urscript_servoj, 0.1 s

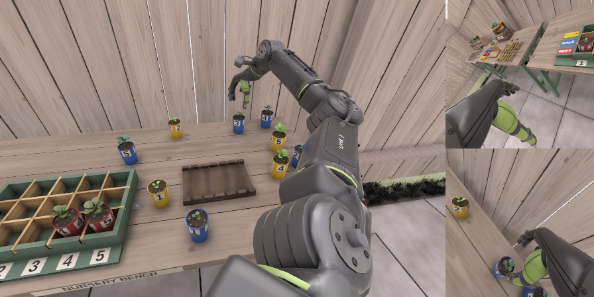R joints 125 91 -105 59 87 -70 -5, 390 -728 956, 5 8 -100, 89 -45 1, 67, tips 15 6 124, 24 88 126, 6 88 125, -10 40 66, -22 39 60. L joints 118 72 -88 114 82 -86 46, 451 327 1039, 1 -1 -100, -100 -9 -1, 96, tips 15 12 123, 21 -106 124, 4 -106 125, -13 -107 122, -28 -104 102. Torso joints 304. Base. Head -59 38. Camera 65 -76 1286, 41 -68 -61, -85 -52 0
servoj([2.1798, 1.5813, -1.8239, 1.0268, 1.5266, -1.2255, -0.0907]) # right
rq_move(76) # right
set_thumb([0.015, 0.006, 0.124]) # right
set_index([0.024, 0.088, 0.126]) # right
set_middle([0.006, 0.088, 0.125]) # right
set_ring([-0.010, 0.040, 0.066]) # right
set_little([-0.022, 0.039, 0.060]) # right
servoj([2.0596, 1.2582, -1.5423, 1.9851, 1.4392, -1.5073, 0.8093]) # left
rq_move(0) # left
set_thumb([0.015, 0.012, 0.123]) # left
set_index([0.021, -0.106, 0.124]) # left
set_middle([0.004, -0.106, 0.125]) # left
set_ring([-0.013, -0.107, 0.122]) # left
set_little([-0.028, -0.104, 0.102]) # left
set_torso([0.304])
set_base([0.000, 0.000, 0.0000])
set_head([-1.0249, 0.6585])

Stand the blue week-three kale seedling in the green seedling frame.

servoj([2.1627, 1.5809, -1.8342, 1.0039, 1.5445, -1.1968, -0.1143]) # right
rq_move(75) # right
set_thumb([0.015, 0.005, 0.124]) # right
set_ring([-0.010, 0.040, 0.067]) # right
set_little([-0.020, 0.039, 0.060]) # right
